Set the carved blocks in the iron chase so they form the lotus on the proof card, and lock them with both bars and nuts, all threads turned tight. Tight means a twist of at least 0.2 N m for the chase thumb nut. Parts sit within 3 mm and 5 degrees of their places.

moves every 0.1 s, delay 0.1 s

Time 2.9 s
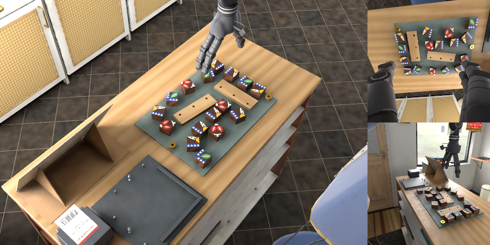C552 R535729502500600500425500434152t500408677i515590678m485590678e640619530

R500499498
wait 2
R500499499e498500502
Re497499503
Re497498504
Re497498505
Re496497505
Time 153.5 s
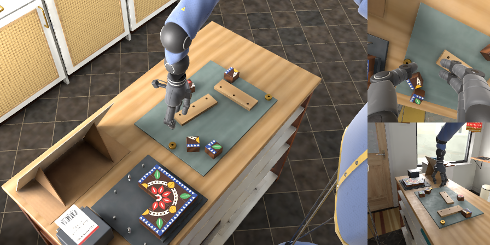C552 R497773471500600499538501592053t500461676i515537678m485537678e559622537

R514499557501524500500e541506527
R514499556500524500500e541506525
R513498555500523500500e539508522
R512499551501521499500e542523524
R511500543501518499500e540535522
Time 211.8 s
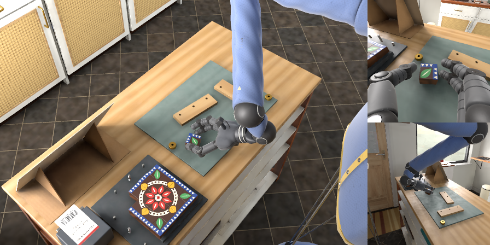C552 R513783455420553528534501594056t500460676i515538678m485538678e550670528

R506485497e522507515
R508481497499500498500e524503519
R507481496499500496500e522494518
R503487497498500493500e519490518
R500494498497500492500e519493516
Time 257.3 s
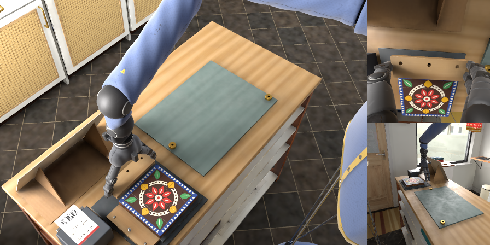C552 R460779417500600501564499577152t500404674i515597674m485597675e518642491

R500502500
R500502500
R501502499
R501501498
R501500498
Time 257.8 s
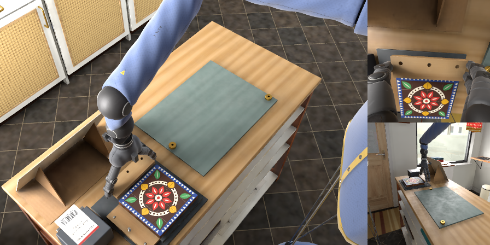C552 R459780418501600501564499577152t500404674i515597674m485597675e518644491

R502500498
R502501498
R502501498
R501502499
R501504499
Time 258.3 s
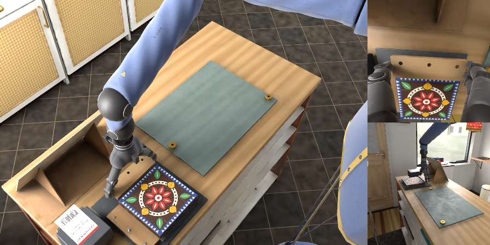C552 R460781417500600501564499577152t500404674i515597674m485597675e518644491

R501505499m500470510
R501504499e498503496
R500504499
R500504499
R501504499
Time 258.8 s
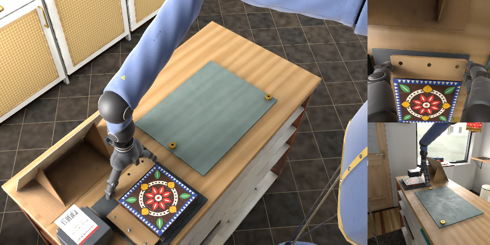C552 R460784417501600501564499577152t500404674i515597674m485597675e518645490

R501503499
R500504499
R500504499
R501504499
R501504499
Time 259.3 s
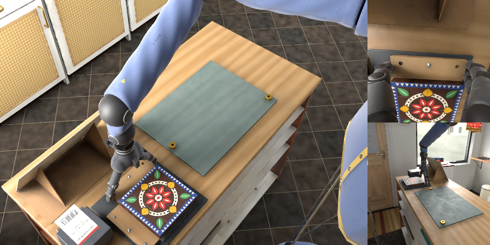C552 R460787417501600501564499577152t500404674i515597674m485597675e518648490

R501503499
R501502499
hold
hold
R501499499t500527509i500481507m500476508
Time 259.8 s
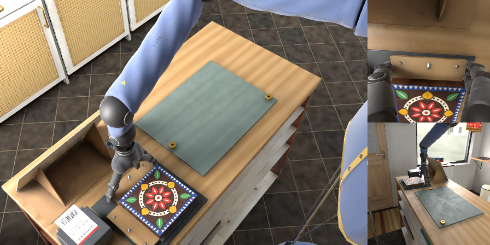C552 R460789417500600501564499577152t500404674i515597674m485597675e518649490

R501498499t500510504i500493503m500491504
Rt500499500i500501500m500501500
Rt500498499i500502499m500502499
Rt500498498i500503498m500503498
Rt500497498i500504497m500504497
Rt500492494i500507494m500506495
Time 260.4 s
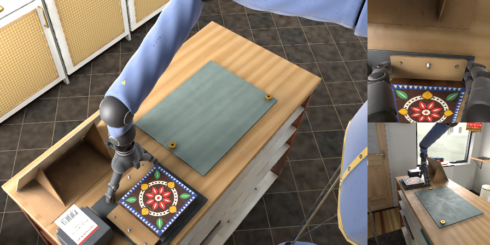C552 R460789417500600501564499577152t500401673i515599673m485599674e518649490

Rt500494496i500504497
Ri500502499m500502498
hold
hold
R501491499
R501481499
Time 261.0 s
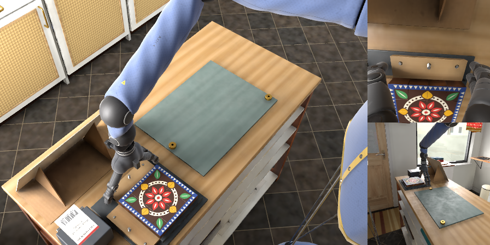C552 R460789417500600501564499577152t500394668i515604670m485604669e518649490

R501471499
R502467500500501500500t500505503i500495503m500496502
R507471505499503500500t500513508i500487508m500489508
R513479512499506500500m500489507
R522488522500511500500t500510506i500489505m500489506
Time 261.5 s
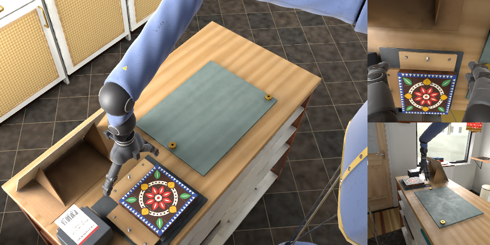C552 R461776418500600501566500575152t500399671i515599673m485601672e520641494

R531496530500516499500t500508502i500488502m500486503
R537500535500519499500t500508501i500489501e526502539
R538499537500519500500i500488500m500488500e529502540
R539499538500519499500t500504500i500488500m500489500e533503541
R537498537500519499500t500510500i500489500m500489500
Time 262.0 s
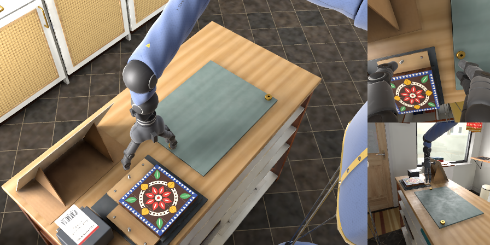C552 R477774435500600500585500553144t500414677i515580678m485581678e533640514

R535503533500518499500t500510500i500488500m500488500
R528505526500515500500t500510500i500488500m500488500
R518509516500509499500t500508500i500488500m500488500
R508513507501504499500t500508500i500488500m500488500
R503511501t500508500i500488500m500488500
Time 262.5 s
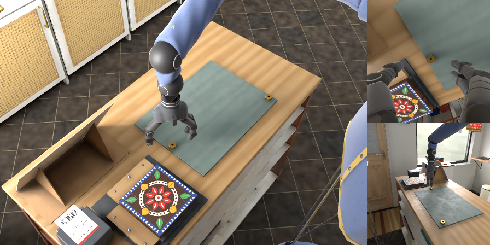C552 R493775450500600500596500528115t500426677i515563678m485564678e548643530

R502505499t500509500i500488500m500488500
R501500499500500500500t500510500i500488500m500488500
Rt500511500i500488500m500488500
Rt500511500i500488500m500488500
R501499499t500510500i500488500m500488500
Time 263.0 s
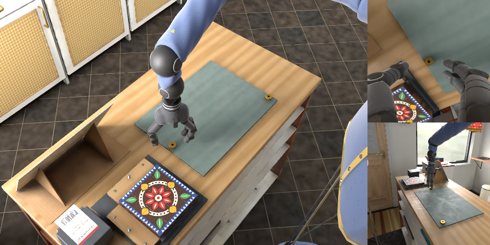C552 R494779452501600500597499526083t500440677i515545678m485546678e548645530

Rt500511500i500489500m500488500
Rt500511500i500495500m500495500
Rt500512500i500496500m500495500
Rt500512500
Rt500505500i500499500m500499500
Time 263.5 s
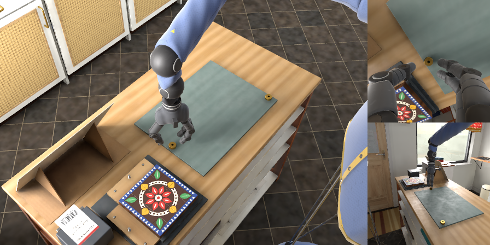C552 R494779452501600500597499526049t500459677i515530678m485531678e548645530

Rt500509497i500492498m500492498
Rt500505500i500499500m500499500
Rt500509498i500494499m500494499
Rt500501501i500504501m500503501
hold
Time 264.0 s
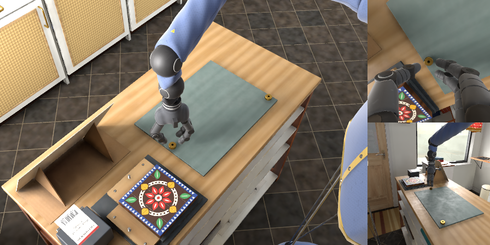C552 R494779452501600500597499526032t500471676i515525678m485526678e548645530

Ri500504501
R500501499
R499508499
R499513499e498508497
R499515499e498508497
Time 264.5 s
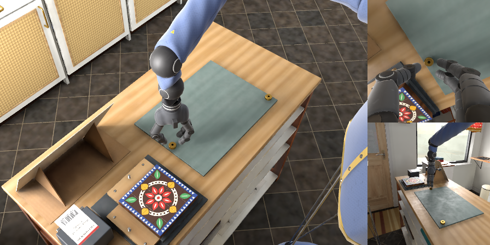C552 R494781452501600500597499526035t500470677i515528678m485528678e548646530

R499513499
R501513499
R501509499
R501504499
hold
